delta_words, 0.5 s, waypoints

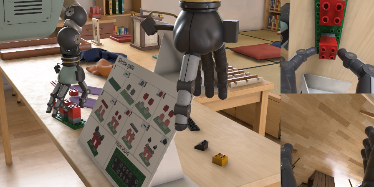R 88 221 602, 1 100 0, 42 -1 91, 126, tips 0 -75 145, 23 74 147, 0 74 147, -23 74 147. L -232 489 1308, 1 100 -1, 77 0 64, 37, tips 0 28 144, 23 -84 142, 0 -27 146, -23 -87 141. Base. Camera 1336, 0 32 95, 100 1 0

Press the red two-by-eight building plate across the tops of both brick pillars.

R right 0 L right 0 open 36t500524505i500482488m500476504r500486489 B500500500
